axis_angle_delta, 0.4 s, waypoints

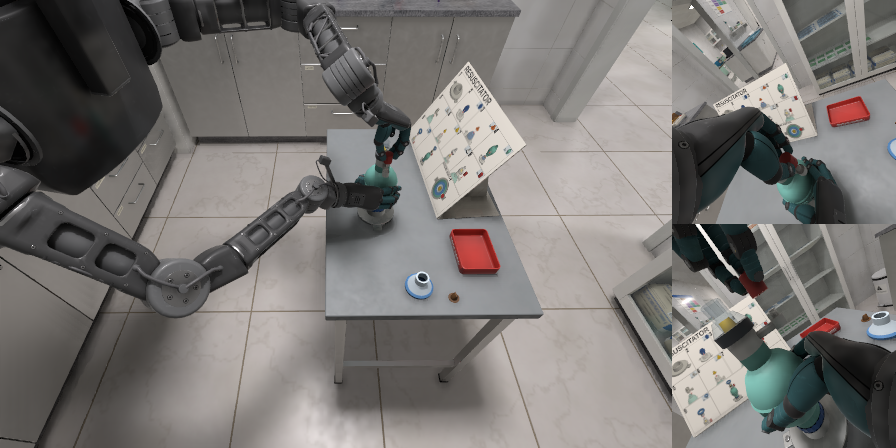R 580 211 117, 31 86 -40, 94 -33 0, 86, tips 15 -5 124, 21 98 127, 4 94 126, -12 93 122. L 589 165 260, 0 -1 -100, -80 -60 0, 12, tips 16 -32 124, 24 -60 125, 5 -59 125, -11 -43 55. Base. Camera 587 -448 748, -12 61 -78, 98 20 0

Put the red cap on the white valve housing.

right position: 0.0 0.1 0.0; rotation: -0.41 0.70 -0.58 0.8; gripper: 7.2; thumb: -0.1 2.2 0.2; index: 0.0 -0.5 0.1; middle: 0.0 -1.0 -0.1; ring: 0.0 -0.3 0.1
left position: -0.1 0.0 -1.7; rotation: -0.09 0.07 -0.99 0.4; gripper: 0.0; thumb: 0.1 -1.7 -0.5; index: -0.1 0.8 -0.3; middle: 0.0 0.9 -0.4; ring: 0.0 0.0 0.0
base: 0.0 0.1 0.0
